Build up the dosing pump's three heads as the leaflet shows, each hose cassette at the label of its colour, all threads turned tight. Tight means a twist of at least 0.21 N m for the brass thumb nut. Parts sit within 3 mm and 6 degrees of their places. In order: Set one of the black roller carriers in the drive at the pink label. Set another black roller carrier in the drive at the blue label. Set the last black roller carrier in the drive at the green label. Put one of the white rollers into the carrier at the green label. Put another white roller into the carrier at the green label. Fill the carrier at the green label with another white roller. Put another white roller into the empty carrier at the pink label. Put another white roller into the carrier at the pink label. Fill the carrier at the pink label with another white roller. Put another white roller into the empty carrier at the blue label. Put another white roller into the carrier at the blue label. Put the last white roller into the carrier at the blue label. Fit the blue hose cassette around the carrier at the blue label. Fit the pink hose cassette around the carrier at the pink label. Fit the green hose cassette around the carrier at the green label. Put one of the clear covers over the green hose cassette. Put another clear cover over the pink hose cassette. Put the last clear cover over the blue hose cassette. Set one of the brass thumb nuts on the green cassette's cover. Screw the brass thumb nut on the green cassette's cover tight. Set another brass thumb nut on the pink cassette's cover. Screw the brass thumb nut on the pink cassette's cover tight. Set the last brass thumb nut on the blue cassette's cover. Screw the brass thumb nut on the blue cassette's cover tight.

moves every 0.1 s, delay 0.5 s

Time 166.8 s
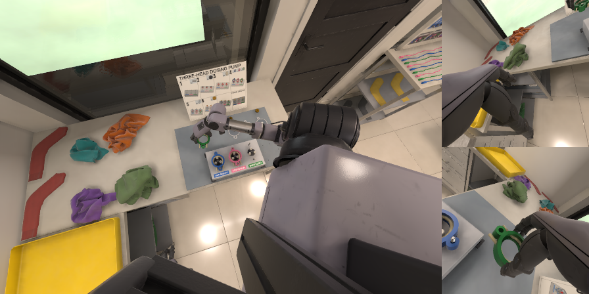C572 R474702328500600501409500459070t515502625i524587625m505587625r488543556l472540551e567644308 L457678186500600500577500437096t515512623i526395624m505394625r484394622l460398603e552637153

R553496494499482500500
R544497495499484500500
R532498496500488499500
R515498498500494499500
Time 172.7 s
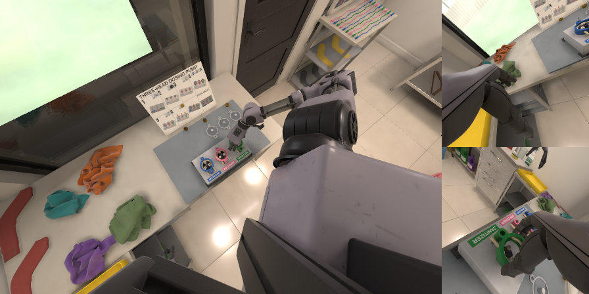C572 R527702321499600500440500420069t514502625i524584625m505587625r488543556l472540551e603603337 L463678188500600500578500437096t515512623i526395624m505394625r484394622l460398603e559637155

R500501500
hold
hold
R501500500500501500500
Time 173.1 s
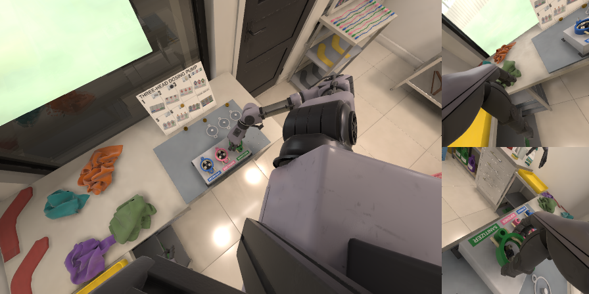C572 R527703322501600499441500419069t515502625i524584625m505587625r488543556l472540551e603607335 L463678188500600500578500437096t515512623i526395624m505394625r484394622l460398603e559637155

R501501500
R500501500
R499501500
R499501500
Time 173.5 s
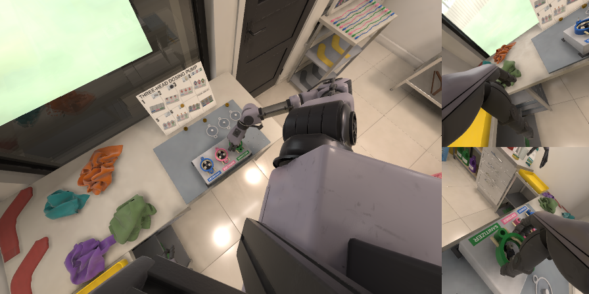C572 R527704321501600499441500419069t515502625i524584625m505587625r488543556l472540551e603608334 L463678188500600500578500437096t515512623i526395624m505394625r484394622l460398603e559637155

R500502500
hold
R500501500
hold
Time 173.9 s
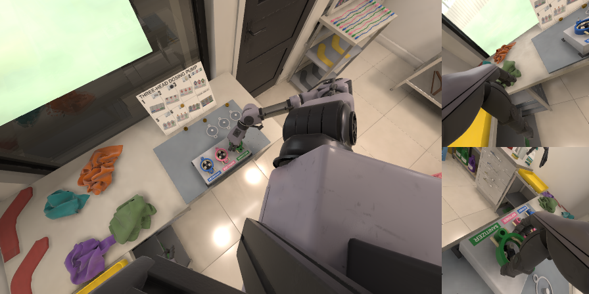C572 R527705322501600499440500420069t515502625i524584625m505587625r488543556l472540551e603608333 L463678188500600500578500437096t515512623i526395624m505394625r484394622l460398603e559637155

hold
R500500500
hold
hold
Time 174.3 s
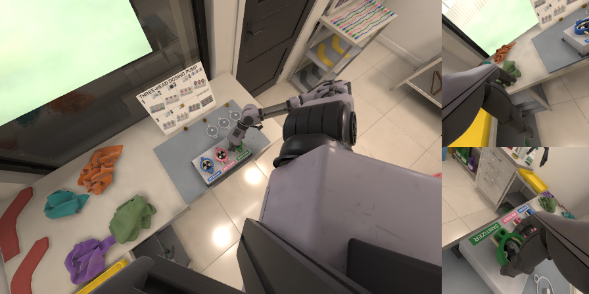C572 R527705322501600499440500420069t515502625i524584625m505587625r488543556l472540551e603609333 L463678188500600500578500437096t515512623i526395624m505394625r484394622l460398603e559637155

R500501500501499501500
R500502500502499502500
R501507500
R501511500t500522500i500491500m500487499
R500512499t500507501i500497500m500496500
R499509499t500499500i500501500m500500499
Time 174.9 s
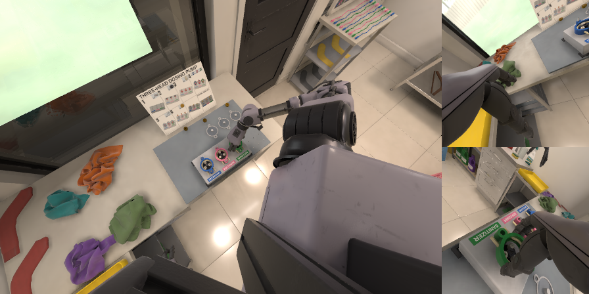C572 R527705322501600499440500420069t515502625i524584625m505587625r488543556l472540551e603610332 L463678188500600500578500437096t515512623i526395624m505394625r484394622l460398603e559637155

R500505500m500501500
Ri500501500m500501500
Rt500500501i500501500m500501500
R500501500t500498500i500503500m500503500
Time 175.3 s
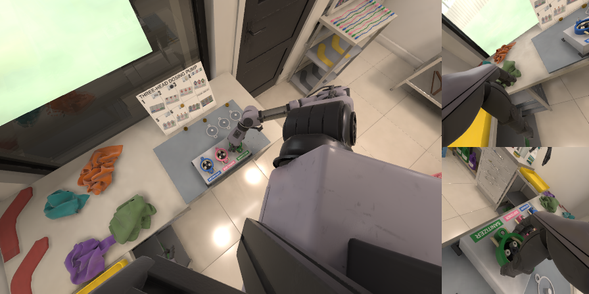C572 R527709322499600501441500419069t515502625i524585626m505587626r488543556l472540551e603612329 L463678188500600500578500437096t515512623i526395624m505394625r484394622l460398603e559637155

Rt500494500i501508500m500508500r500499503l500499502
Rt500494499i501510500r500499505l500499504
Rt500497500r500499505l500499504
Rr500499506l500499505
R500497500t500502500r500499505l500499504
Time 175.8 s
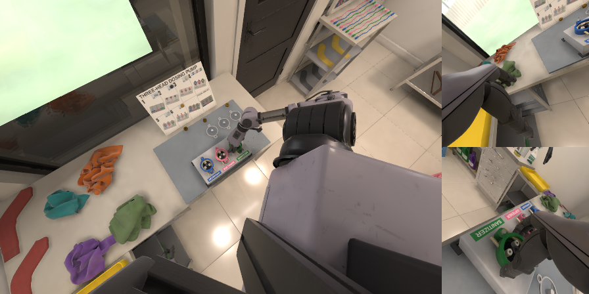C572 R527711321499600501441500419074t515499625i524587625m505589625r488543556l472540551e603616327 L463678188500600500578500437096t515512623i526395624m505394625r484394622l460398603e559637155

R500485501r500499504l500499503
R499471504t500500499i500498500m500498500l500500502
R496466513500501500500t500502500i500495500m500495500l500500501
R492471522499505500500t500506500i499492500m500492500
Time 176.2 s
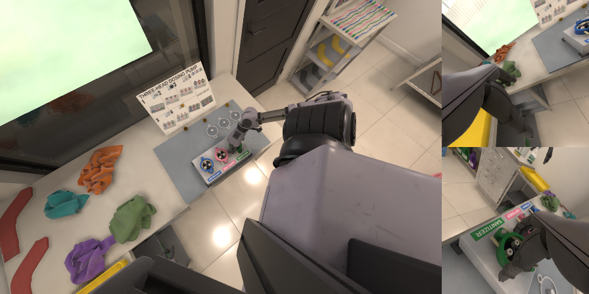C572 R527711322499600501441500419088t515493625i525597626m505597625r488542560l473539555e603616326 L463678188500600500578500437096t515512623i526395624m505394625r484394622l460398603e559637155

R488484532499514500500t500509500i499491500m500490500
R485496540500523500500t500510500i499490500m500490500
R484505547500527500500t500510500i499490500m500489500
R483510551500527500500t500511500i499489500m500489500
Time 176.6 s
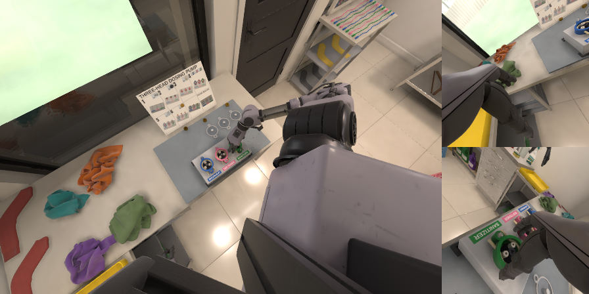C572 R527705322499600501441500419086t515495625i525597626m505597625r489540566l473538559e603608334 L463678188500600500577500437096t515512623i526395624m505394625r484394622l460398603e559637155

R484512554500529501500t500510500i499489500m500489500
R487514554500531500500t500510500i499489500m500490500
R493514551500532500500t500510500i500495500m500495500
R498515545500533500500t500503500m500499500
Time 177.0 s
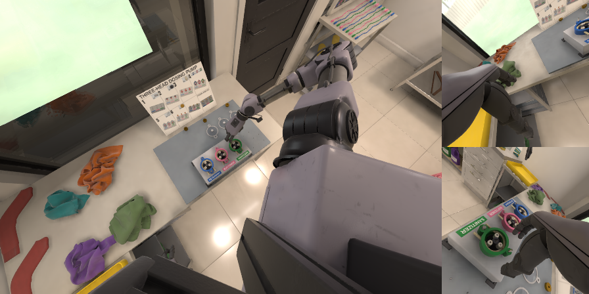C572 R522697334499600501427500431066t515504625i524585626m505585625r489540566l473538559e594590350 L463678188500600500577500437096t515512623i526395624m505394625r484394622l460398603e559637155

R504515541501534500500t500506499i500494499m500495499r500500499l500500499
R509516536501534500500t500501500i500498500m500498500r500500501l500499500
R514515528501533500500t500504500r500500501l500500501
R519516523501534500500t500507499i500498499m500497499r500500499l500501500
